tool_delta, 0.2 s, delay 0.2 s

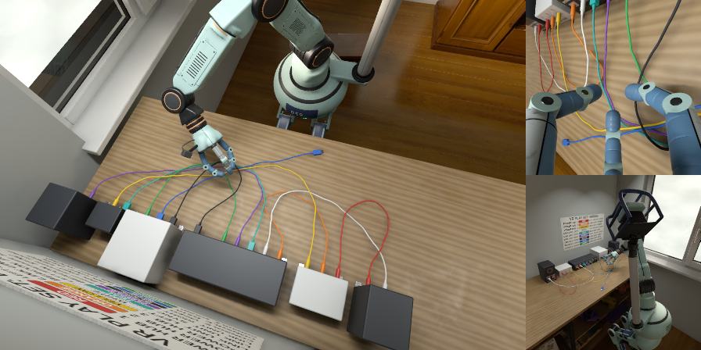R -157 766 370, 47 65 -60, -43 76 49, 30, tips 0 -23 147, 20 12 147, -19 11 147. Base. Camera 1649, -5 91 41, 100 6 0

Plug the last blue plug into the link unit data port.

R381472528500454462500i500500500m500500500
